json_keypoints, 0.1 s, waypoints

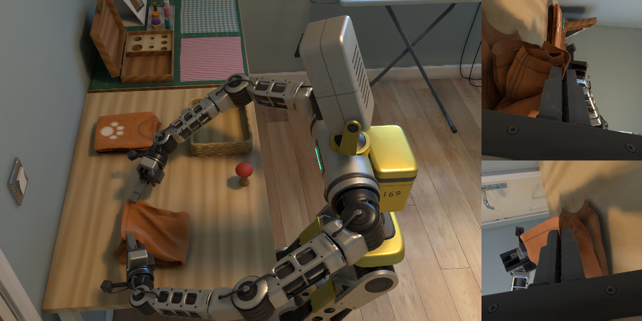R 627 -108 60, 45 83 -33, -1 -36 -93, 3. L 623 62 94, 26 -96 -9, -15 -13 98, 3. Base. Camera 381 918 1271, -5 -69 -72, -100 7 0
{"right": {"points": [573.2, -208.0, 99.5, 627.5, -104.2, 70.8, 627.2, -112.3, 49.8]}, "left": {"points": [591.2, 177.2, 104.7, 620.9, 60.4, 105.2, 624.3, 63.4, 82.6]}, "base": [0.0, 0.0, 0.000]}

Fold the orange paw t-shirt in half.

{"right": {"points": [575.8, -210.7, 97.8, 629.4, -107.6, 65.5, 628.7, -117.1, 43.1]}, "left": {"points": [592.7, 171.0, 103.2, 622.4, 54.1, 103.7, 625.9, 57.4, 80.1]}, "base": [-0.4, 0.0, 0.000]}
